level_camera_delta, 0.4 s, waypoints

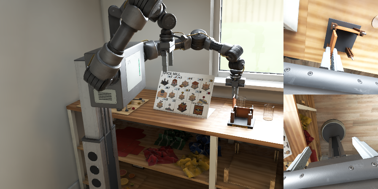R 109 287 1231, 0 100 0, -32 0 -95, 110. L 549 582 1545, 0 100 0, 88 0 -47, 5. Base. Camera 755, -2 33 95, 100 6 0

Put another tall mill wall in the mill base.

R500500500 L500522501500500500495 B500500500
